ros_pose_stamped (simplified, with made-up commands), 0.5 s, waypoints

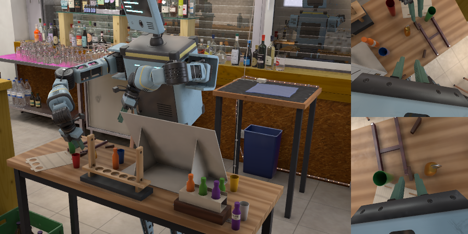R 452 -195 57, -47 -1 -88, -1 100 0, 27. L 313 -45 186, 29 -30 -91, -72 -69 0, 27. Base. Camera 1766 1109 791, -82 -48 -31, -50 86 1
right_pose: {position: {x: 0.4525, y: -0.1946, z: 0.0570}, orientation: {x: 0.007, y: -0.970, z: 0.001, w: 0.243}}
right_gripper: {position: 0.0271}
left_pose: {position: {x: 0.3126, y: -0.0450, z: 0.1863}, orientation: {x: 0.899, y: -0.383, z: 0.194, w: 0.083}}
left_gripper: {position: 0.0268}
base: {forward: 0.0000, left: 0.0000, turn_left: 0.000}

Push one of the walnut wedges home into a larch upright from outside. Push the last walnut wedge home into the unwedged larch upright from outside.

right_pose: {position: {x: 0.4525, y: -0.1942, z: 0.0485}, orientation: {x: 0.004, y: -0.970, z: 0.001, w: 0.242}}
left_pose: {position: {x: 0.2723, y: -0.1359, z: 0.0483}, orientation: {x: 0.897, y: -0.390, z: 0.189, w: 0.082}}
